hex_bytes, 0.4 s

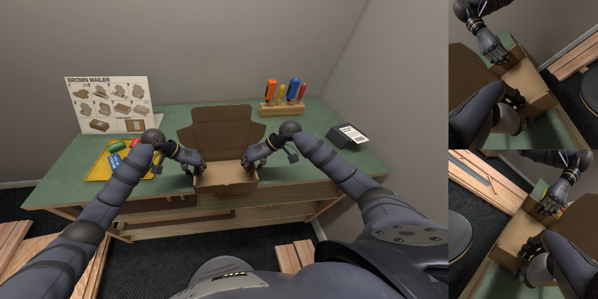R 122 536 359, 0 100 -2, -100 0 -8, 22, tips 15 27 124, 21 65 125, 4 64 125, -12 66 121, -28 67 109. L -123 536 338, -1 100 -1, -99 -1 -12, 18, tips 16 -31 125, 21 -62 126, 4 -64 125, -12 -63 122, -27 -66 109. Base. Head -13 49. Camera 1475, 0 75 66, 100 0 0

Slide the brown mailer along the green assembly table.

800800800800800800E1C7F58308018007C08018007AF8028007BF8007FD79B801800800800800800800F9B7F87A68018018317F88008518027FF85E7F67FF853801800800800800800
